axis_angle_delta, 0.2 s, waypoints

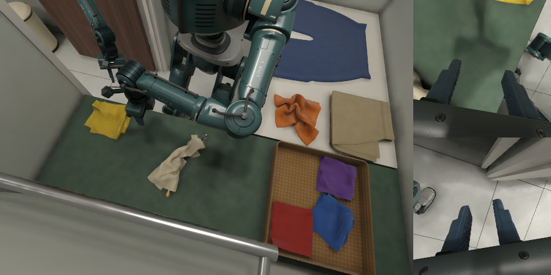R 239 -355 737, 31 7 -95, 69 -70 17, 29. L 390 -35 915, 7 -9 -99, -95 -32 -4, 54. Base. Camera 575 290 1530, -33 -13 -93, -48 88 5

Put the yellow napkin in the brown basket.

right position: 0.0 0.0 0.0; rotation: 0.49 0.84 -0.26 0.4; gripper: 3.0
left position: -0.1 -4.0 -1.3; rotation: -0.89 -0.42 -0.17 0.4; gripper: 5.0
base: 0.0 0.0 0.0
